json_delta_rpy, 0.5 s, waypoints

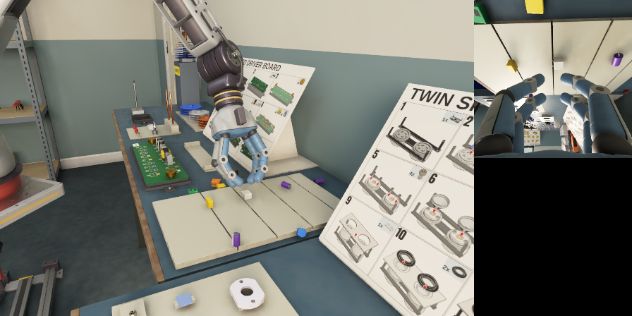R 503 -508 65, -36 -35 -86, 69 -72 0, 24, tips 18 -20 147, 18 20 146, -18 20 146, -18 -20 147. Base. Camera -45 -692 339, 87 32 -37, 35 -94 0

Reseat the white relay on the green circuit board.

{"arm": {"position": {"x": 13.8, "y": -1.5, "z": 2.9}, "rotation": {"roll": -0.4, "pitch": -10.5, "yaw": -18.9}, "grip": 0.25, "thumb": {"thumb_x": 0.0, "thumb_y": -3.0, "thumb_z": 0.0}, "index": {"index_x": 0.0, "index_y": 4.0, "index_z": 0.0}, "middle": {"middle_x": 0.0, "middle_y": 4.0, "middle_z": 0.0}, "ring": {"ring_x": 0.0, "ring_y": -3.0, "ring_z": 0.0}}}
